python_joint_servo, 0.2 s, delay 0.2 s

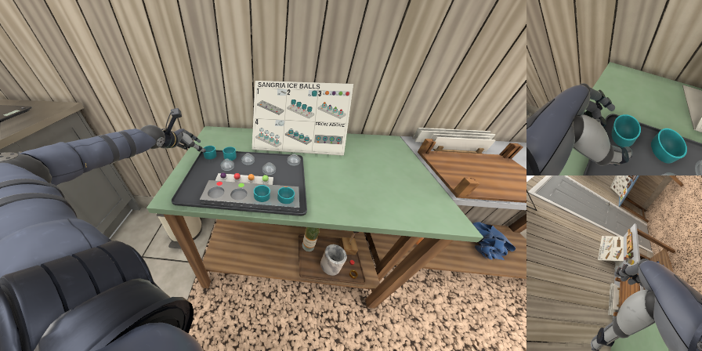R joints 54 72 12 137 60 -95 148, 421 -356 495, 89 45 7, 45 -85 -29, 96, tips 15 -12 123, 21 106 124, 4 106 125, -13 107 122, -28 104 102. L joints -31 89 16 79 77 -21 77, 555 658 79, 62 -34 -71, -48 -88 0, 44, tips 15 -6 124, 15 -87 126, 6 -43 74, -10 -41 66, -21 -39 60. Torso joints 595. Base. Head 34 41. Camera 120 47 516, 63 42 -65, 56 -83 0
right.servo_j([0.948, 1.264, 0.204, 2.398, 1.040, -1.659, 2.583])
right.gripper.move(0.096)
right.move_thumb(0.015, -0.012, 0.123)
right.move_index(0.021, 0.106, 0.124)
right.move_middle(0.004, 0.106, 0.125)
right.move_ring(-0.013, 0.107, 0.122)
right.move_little(-0.028, 0.104, 0.102)
left.servo_j([-0.543, 1.550, 0.287, 1.375, 1.340, -0.366, 1.340])
left.gripper.move(0.044)
left.move_thumb(0.015, -0.006, 0.124)
left.move_index(0.015, -0.087, 0.126)
left.move_middle(0.006, -0.043, 0.074)
left.move_ring(-0.010, -0.041, 0.066)
left.move_little(-0.021, -0.039, 0.060)
torso.move(0.595)
base.move(0.000, 0.000, 0.000)
head.move(0.595, 0.710)

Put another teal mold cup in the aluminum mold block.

right.servo_j([0.943, 1.262, 0.206, 2.396, 1.037, -1.658, 2.580])
left.servo_j([-0.603, 1.642, 0.220, 1.348, 1.383, -0.264, 1.412])
left.move_little(-0.021, -0.039, 0.059)
